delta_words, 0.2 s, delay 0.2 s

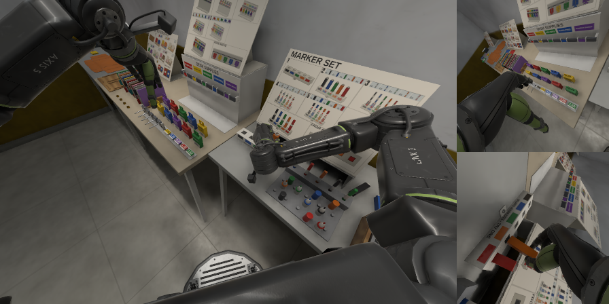R 178 416 436, 76 39 53, -58 4 81, 8, tips 15 30 124, 16 60 125, 7 45 63, -10 43 56, -22 42 51. L -211 222 420, 0 100 0, 21 0 -98, 96, tips 15 12 123, 21 -106 124, 4 -106 125, -13 -107 122, -28 -104 102. Base. Camera 522, 0 75 66, 100 0 0

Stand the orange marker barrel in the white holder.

R right 3 down 4 away 3 tipaway 0 close 8t501513497i502488496m500500500r500500500l501499500 L right 0 tipaway 0 B500500500
